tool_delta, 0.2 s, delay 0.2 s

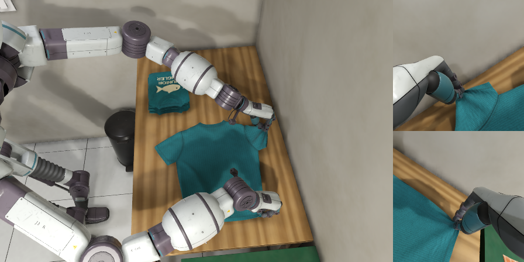R 216 1139 437, -2 100 0, 100 2 8, 0, tips 22 49 154, 31 66 155, 6 62 153. L 268 1107 803, 27 96 0, -96 27 -2, 0, tips 20 -50 153, 30 -59 154, 4 -61 153. Base. Camera 1181, -2 81 58, 100 3 0

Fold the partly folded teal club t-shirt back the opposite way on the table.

R500491493489499500500t505541480i498472487m501490495 L502517461508498496500t506462482i497523488m502511494 B500500500
